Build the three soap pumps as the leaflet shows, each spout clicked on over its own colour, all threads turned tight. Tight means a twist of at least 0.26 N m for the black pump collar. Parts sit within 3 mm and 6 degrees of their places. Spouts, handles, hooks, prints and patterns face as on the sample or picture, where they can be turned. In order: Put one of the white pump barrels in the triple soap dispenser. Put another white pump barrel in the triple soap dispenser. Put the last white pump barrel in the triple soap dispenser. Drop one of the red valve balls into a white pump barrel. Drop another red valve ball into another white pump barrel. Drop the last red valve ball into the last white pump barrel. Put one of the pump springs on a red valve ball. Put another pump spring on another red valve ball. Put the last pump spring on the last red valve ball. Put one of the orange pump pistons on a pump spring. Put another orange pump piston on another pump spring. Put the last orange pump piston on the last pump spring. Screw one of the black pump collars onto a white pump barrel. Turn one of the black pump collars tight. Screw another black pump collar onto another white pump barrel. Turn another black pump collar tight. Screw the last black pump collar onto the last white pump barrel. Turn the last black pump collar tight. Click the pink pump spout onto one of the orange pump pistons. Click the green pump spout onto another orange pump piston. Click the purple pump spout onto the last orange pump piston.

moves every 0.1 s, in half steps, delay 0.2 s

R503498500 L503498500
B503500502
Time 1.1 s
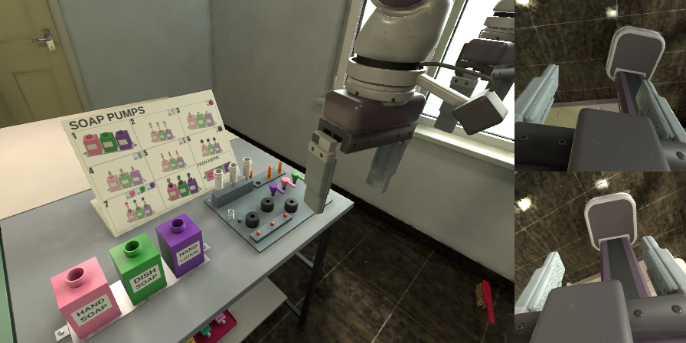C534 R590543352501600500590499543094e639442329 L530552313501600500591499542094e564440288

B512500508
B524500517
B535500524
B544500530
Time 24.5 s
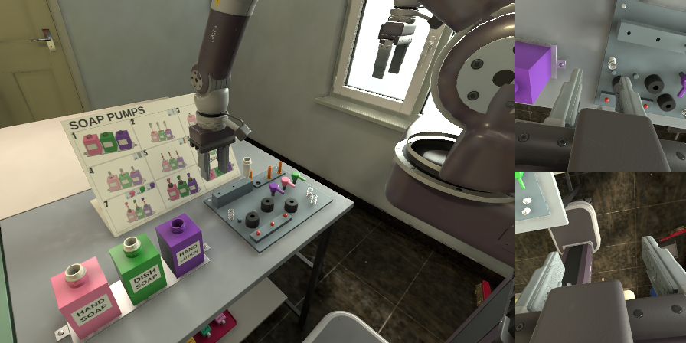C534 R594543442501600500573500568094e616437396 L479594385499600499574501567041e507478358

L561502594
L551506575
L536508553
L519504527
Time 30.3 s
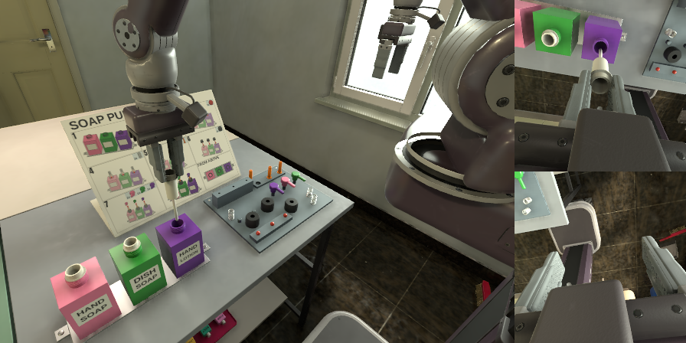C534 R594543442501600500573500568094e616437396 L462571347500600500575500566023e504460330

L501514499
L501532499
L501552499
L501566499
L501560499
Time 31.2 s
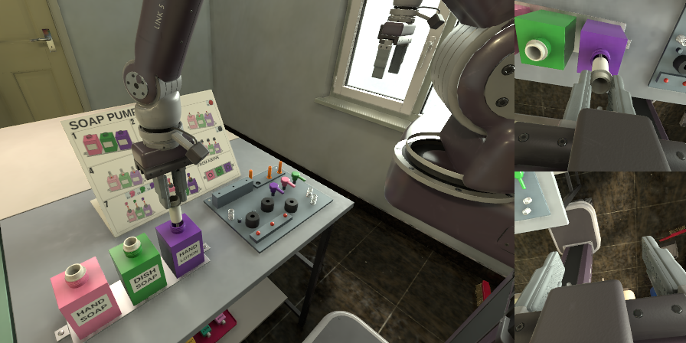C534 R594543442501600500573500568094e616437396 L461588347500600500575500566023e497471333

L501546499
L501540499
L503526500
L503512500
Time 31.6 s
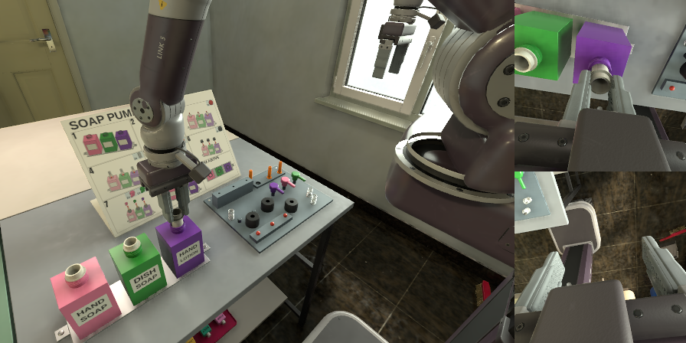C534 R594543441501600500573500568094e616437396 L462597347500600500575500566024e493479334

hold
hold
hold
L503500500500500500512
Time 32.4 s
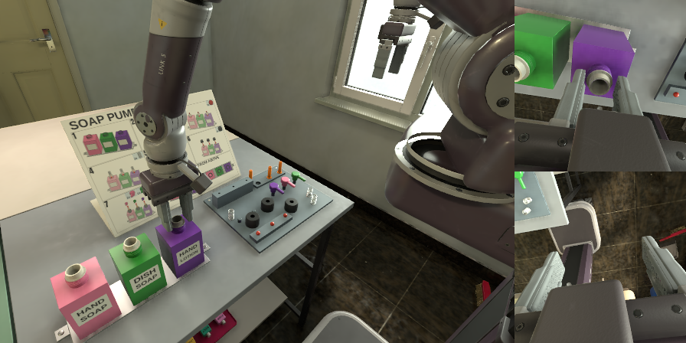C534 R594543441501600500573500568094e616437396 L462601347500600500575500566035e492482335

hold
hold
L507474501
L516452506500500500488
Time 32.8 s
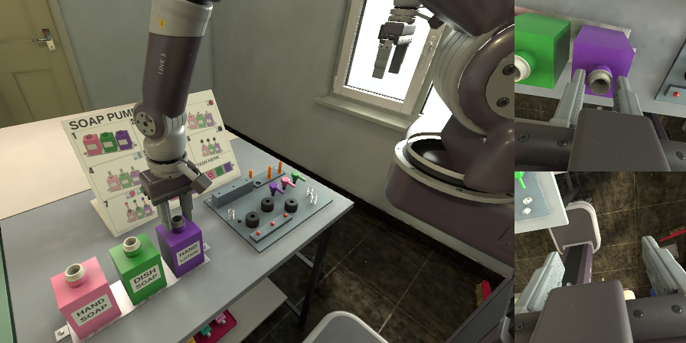C534 R594543441501600500573500568094e616437396 L462601347500600500575500566035e492481335

L546462517
L575486529
L596514540
L608538544
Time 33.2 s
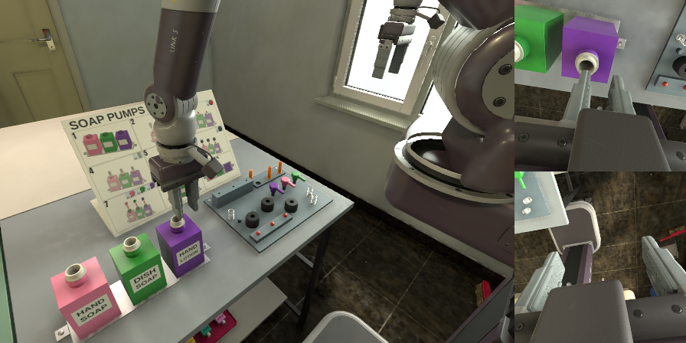C534 R594543441501600500573500568094e616437396 L468594349500600500575501566023e497475336

L608554544501500499500
Re500502500 L605566542e523544568
L594576538503498500500e519562573
Re500502500 L580580531e514570571
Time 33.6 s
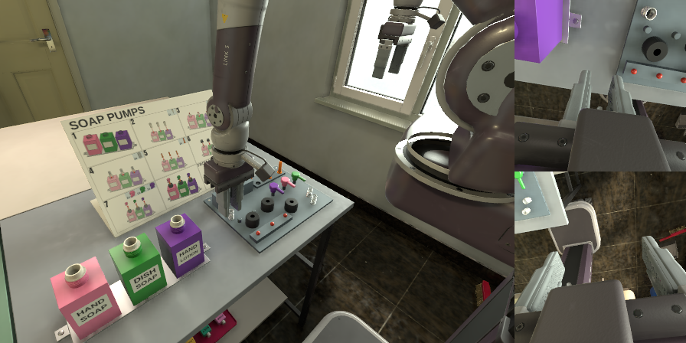C534 R594543442501600500573500568094e616437397 L491603359500600499575501567023e504477347

L554570518
L527552508
L511528502
hold
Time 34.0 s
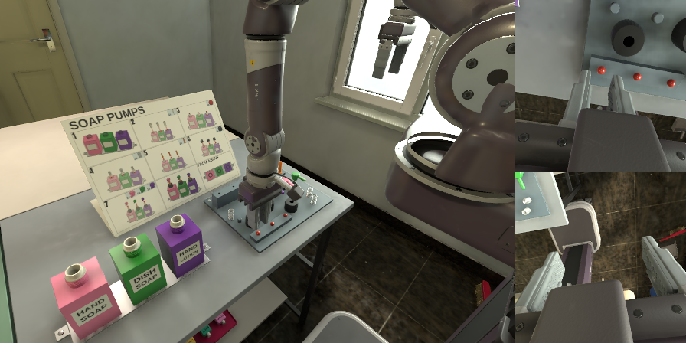C534 R594543442501600500573500568094e616438396 L505619364500600499574501567023e508490361

hold
hold
L497512497
L496526496
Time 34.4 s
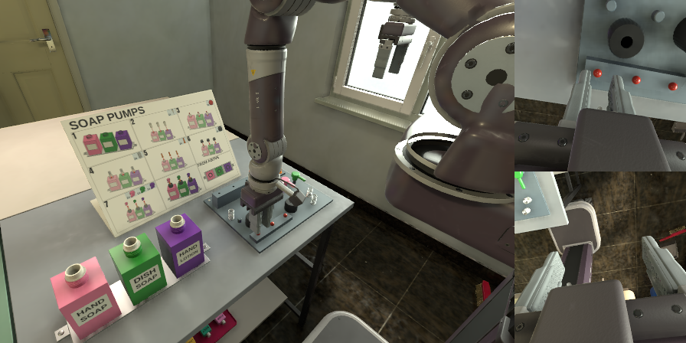C534 R594543441501600500573500568094e616438396 L506621364500600500574500567023e508494362

L497526497
L500518497
L501508499
hold
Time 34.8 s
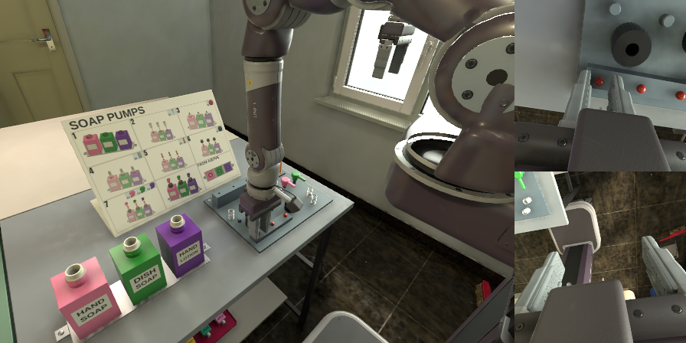C534 R594543442501600500573500568094e616438396 L505626364500600500574500567023e507498363

hold
hold
L501500499500500500486
hold
hold
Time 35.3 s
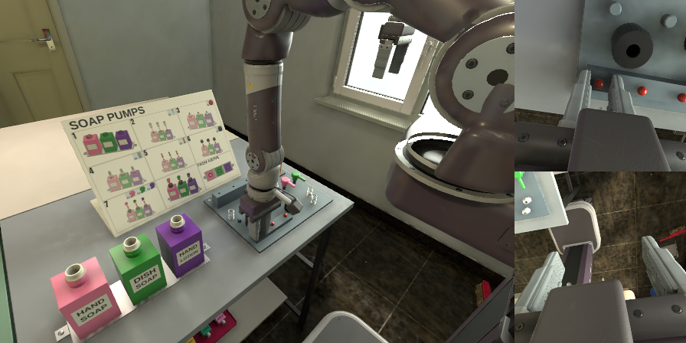C534 R594543442501600500573500568094e616438396 L506627364500600500574500567023e507500363

L501498499500500500497
hold
hold
L497468497
L493434493
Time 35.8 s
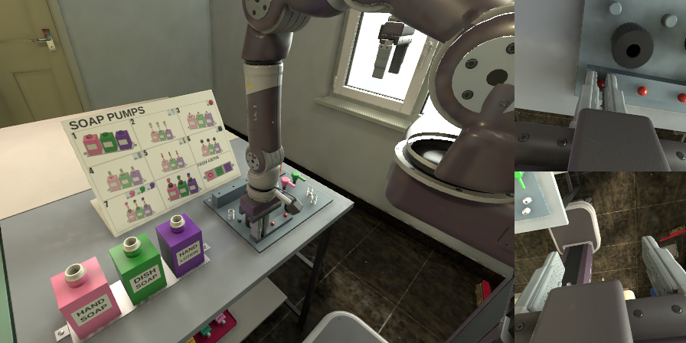C534 R594543442501600500573500568094e616438396 L506627364500600500574500567010e507500363

L478412483
L459402471
L438410458
L422426447
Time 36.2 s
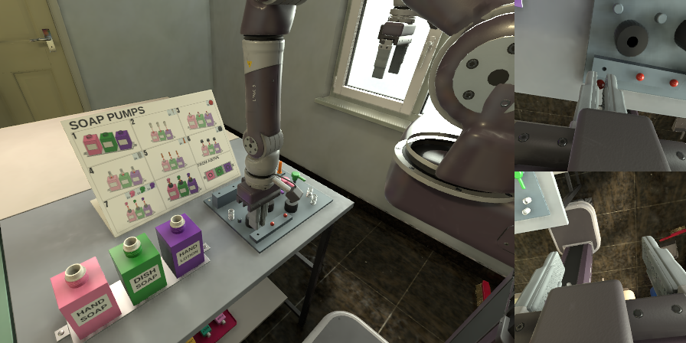C534 R594543442501600500573500568094e616438396 L502612362499600500574500567010e506482355

L411442440
L404454436
L401466434
L400476432497502500500
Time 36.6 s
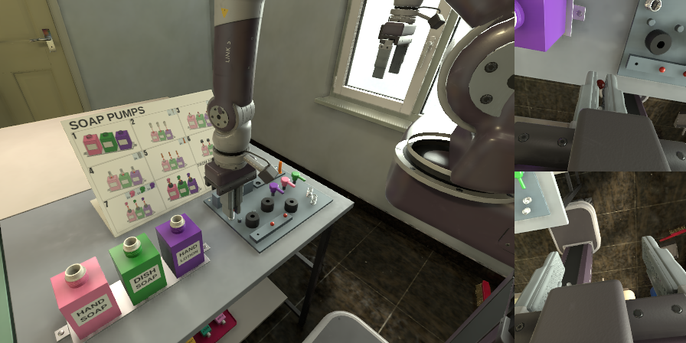C534 R594543442501600500573500568094e616438396 L487598353500600501574500567010e501473343

L400482432
L398488431
L398494431
L398498431
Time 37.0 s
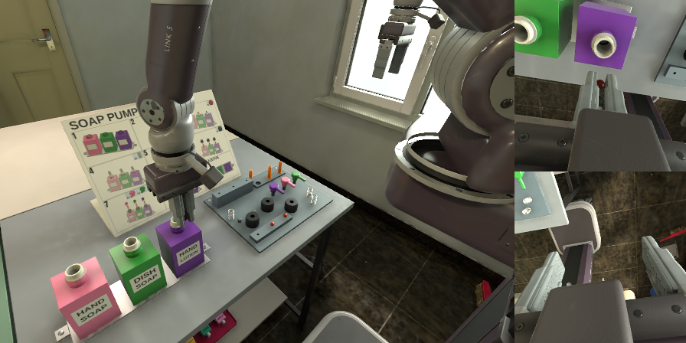C534 R594543441501600500573500568094e616438396 L462593337501600501575499566010e492474326

L398502431
L401508434
L414512443
L433516454
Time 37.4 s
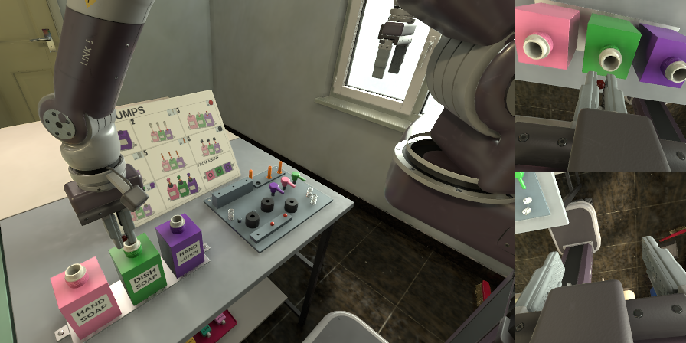C534 R594543441501600500573500568094e616438396 L439593323501600501575499566010e483485316

L464518474
L490518491
L500510500
hold
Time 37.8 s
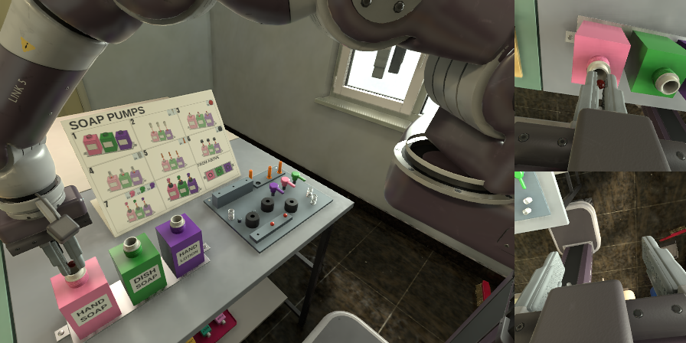C534 R593543441501600500573500568094e616438396 L427597315501600501575499566010e480494313

hold
hold
L503498500499500501509
L503498500
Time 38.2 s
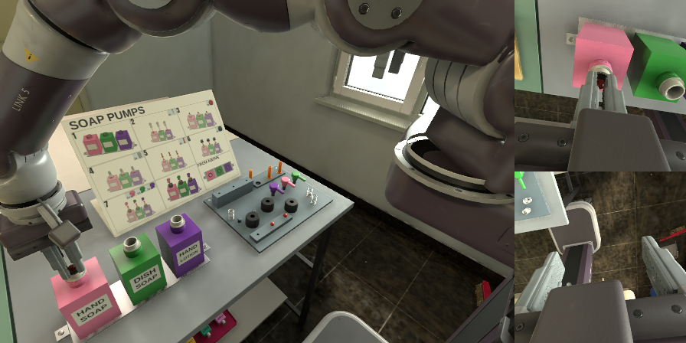C534 R594543441501600500573500568094e616438396 L427598315500600500575500566010e480496313

hold
hold
hold
hold
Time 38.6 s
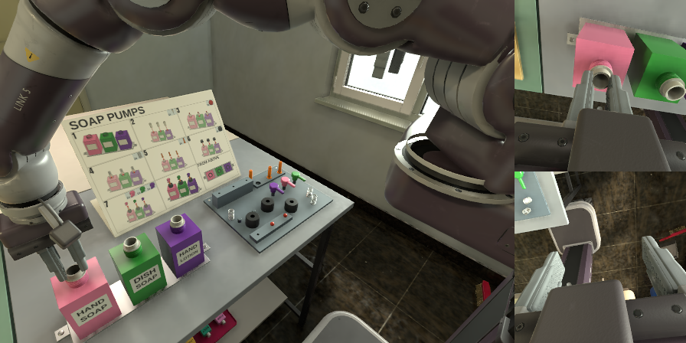C534 R594543441501600500573500568094e616438396 L427598315500600500575500566019e480496313

L515480508
L529464518500500500505
L560464537
L587472556
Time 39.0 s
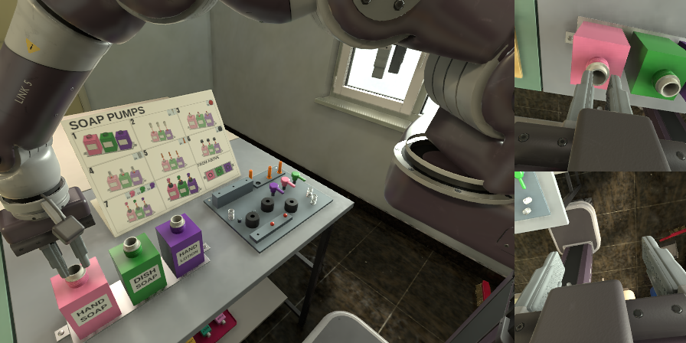C534 R593543441501600500573499568094e616438396 L429595317500600500575501566024e481490314

L602484566
L608494571501500499500
L608502571
L608508571
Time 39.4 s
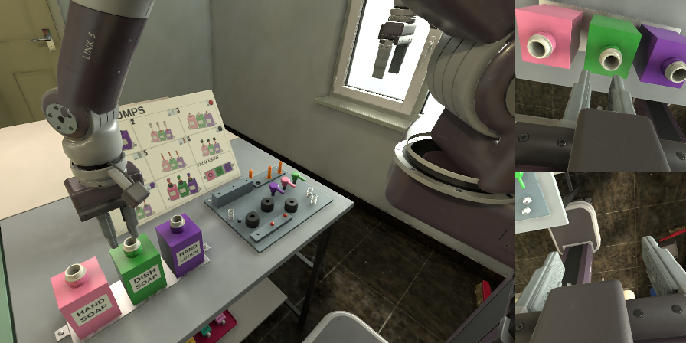C534 R594543441501600500573500568094e616438396 L447591329499600499575501566024e487479320

L608512571
L609516570
L608520569
Re500502500 L606526570e531506570
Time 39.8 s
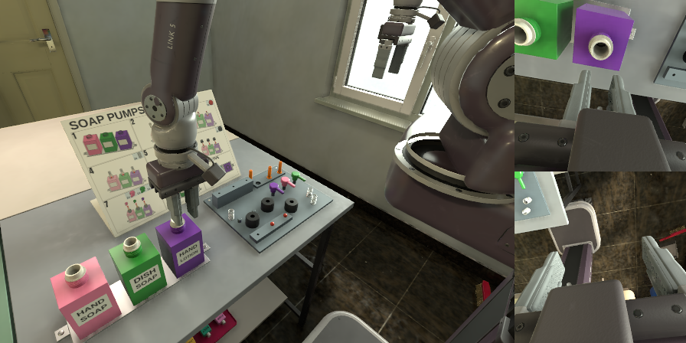C534 R594543441501600500573499568094e616438396 L473594346499600499575501567024e498472336

L605532569
L603538567
L600548565504500498500
Re500502500 L596556561e541550587
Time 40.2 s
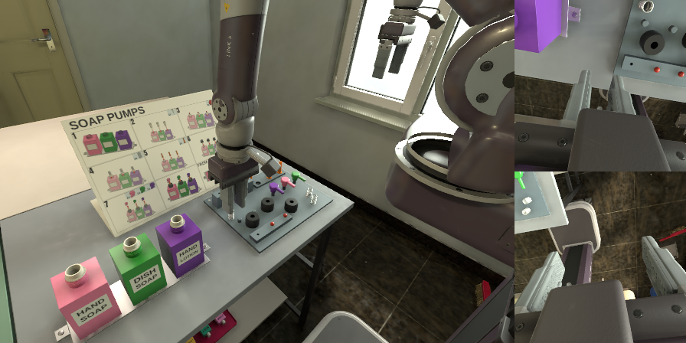C534 R594543442501600500573499568094e616438396 L496601361500600499575501567024e507475352

L584570550e535564584
Re498494506 L565578539e520542544
Re496496507 L537564522e520564541
L517546507
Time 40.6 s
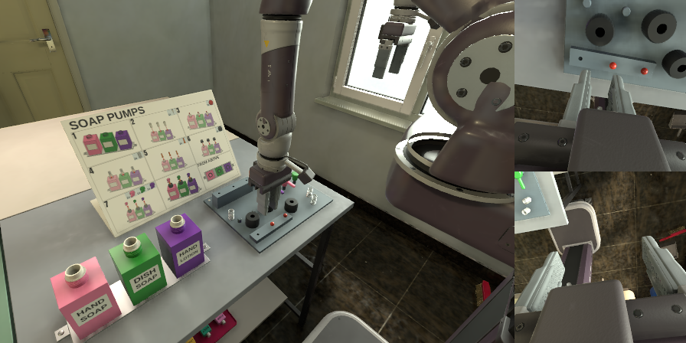C534 R594543442501600500573500568094e616438396 L512613371500600500575500567024e514484365

L506524500500500500500
hold
hold
hold
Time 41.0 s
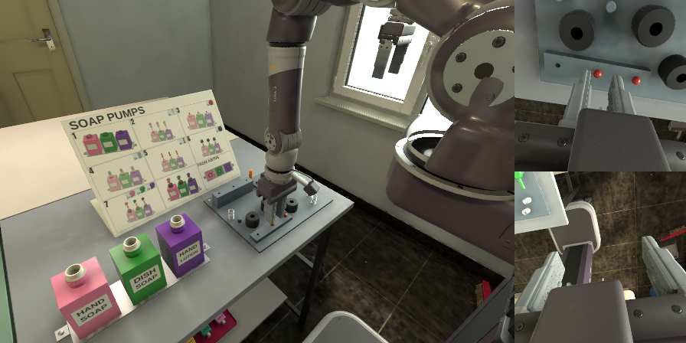C534 R594543442501600500573500568094e616437396 L516621373500600500575500567024e516494371

L500514497
L498526496
L498526496
L500518497
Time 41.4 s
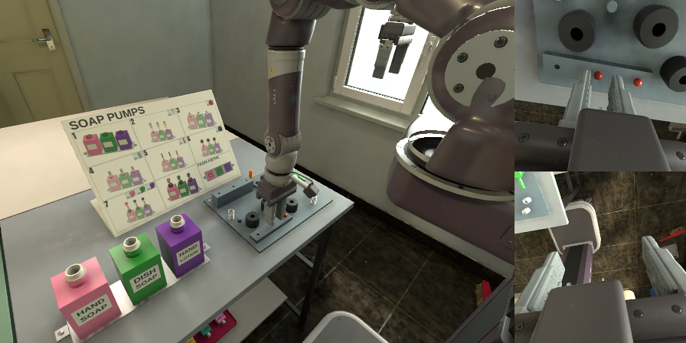C534 R594543442501600500573500568094e616437396 L515624373500600500575500567024e516497372

L500508497
hold
L500500500
hold
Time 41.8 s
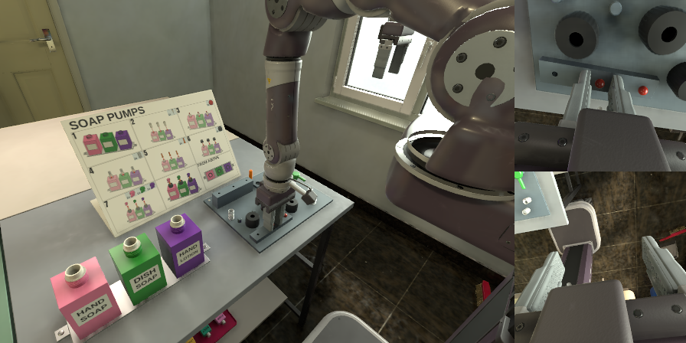C534 R594543442501600500573500568094e616437396 L515627372500600500575500567024e515500372

L500498500500500500486
hold
L501498499
L501498499501500501497
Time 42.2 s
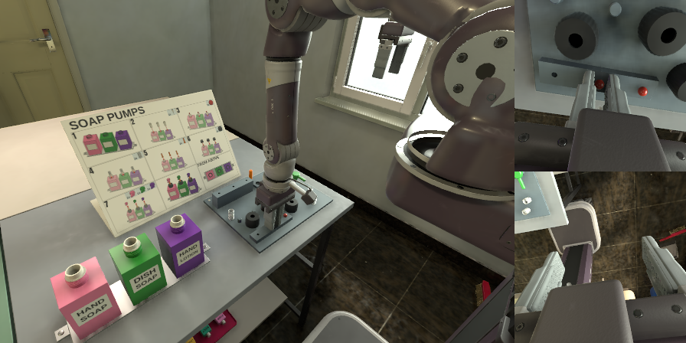C534 R594543442501600500573500568094e616437396 L515627373500600500575500567010e515500372

hold
hold
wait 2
L498468496
L491434492
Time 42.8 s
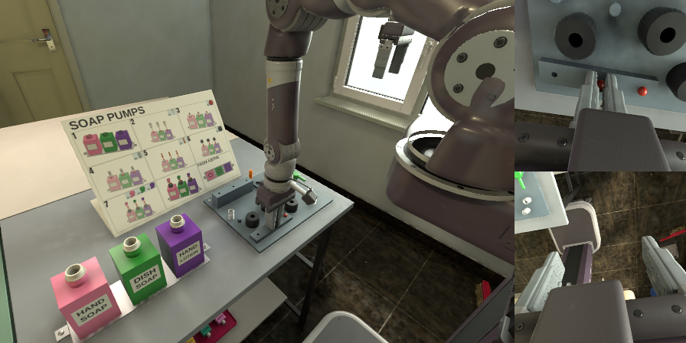C534 R594543442501600500573500568094e616437396 L515627373499600500575500567010e515500372

L473412482
L453404469
L431412455
L416428444
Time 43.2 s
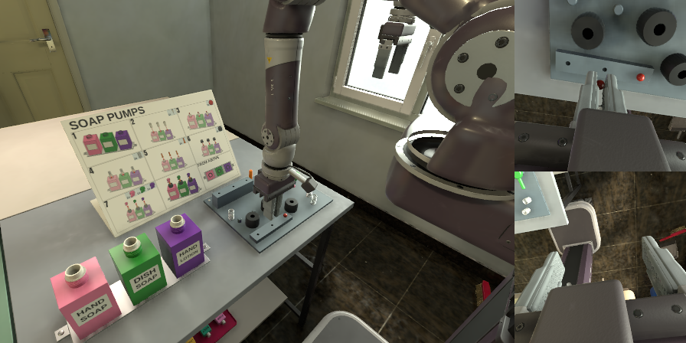C534 R594543442501600500573500568094e616437396 L512615371499600501575500567010e514488368

L406446441
L398458437
L395468434
L394476433
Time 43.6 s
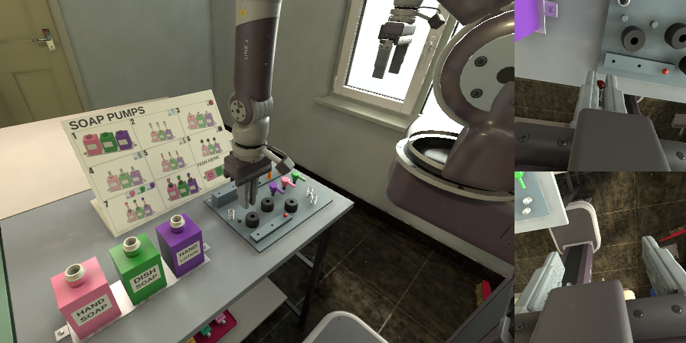C534 R594543442501600500573500568094e616437397 L492598359500600501575500567010e503472347

L395484431497500500500
L395490431
L394496433
L397500435
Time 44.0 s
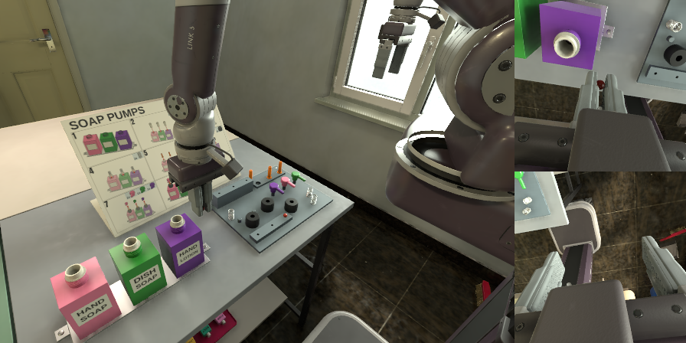C534 R594543441501600500573500568094e616437396 L472594347501600501575499566010e496472336

L410506442
L428512452
L460518473
L490520491
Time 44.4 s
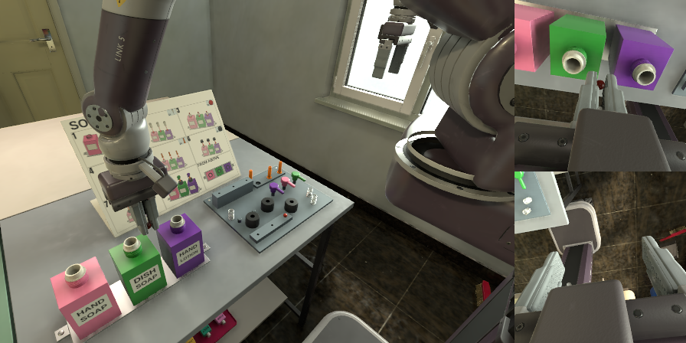C534 R594543441501600500573500568094e616437396 L447595333501600501575499567010e486481324

L501512499
hold
hold
hold
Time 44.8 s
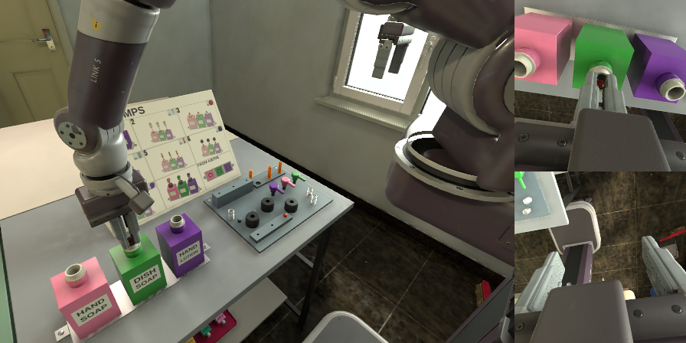C534 R594543441501600500573500568094e616437396 L444598331501600500575499566010e484484323

L501498499499500501509
hold
L503498500500500500500
hold
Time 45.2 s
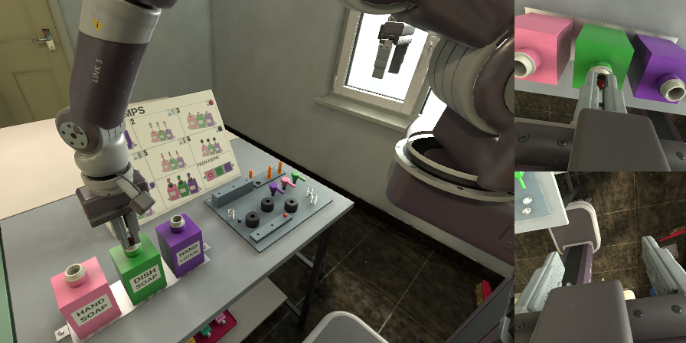C534 R594543441501600500573500568094e616437396 L444598331500600500575500567019e484484323

hold
hold
L512478505
L526462515500500500505
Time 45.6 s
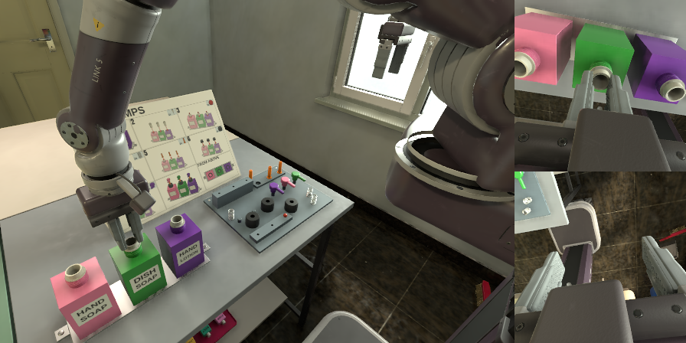C534 R594543441501600500573500568094e616437396 L444598331500600500575500567019e484484323

L556466536
L585482554
L602496563
L608508569
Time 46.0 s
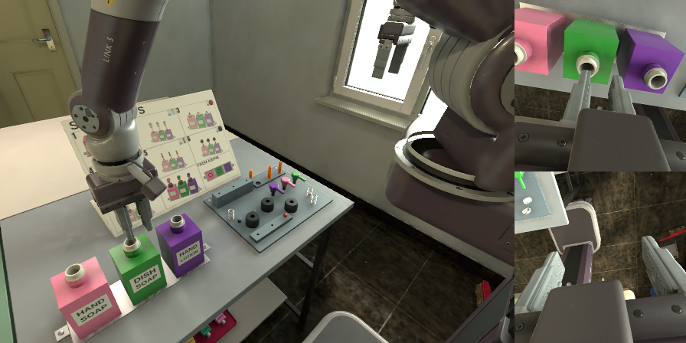C534 R594543441501600500573499568094e616437396 L452593337500600500575500567024e490475328

L608516569
L607520566
L607526566
L606530567
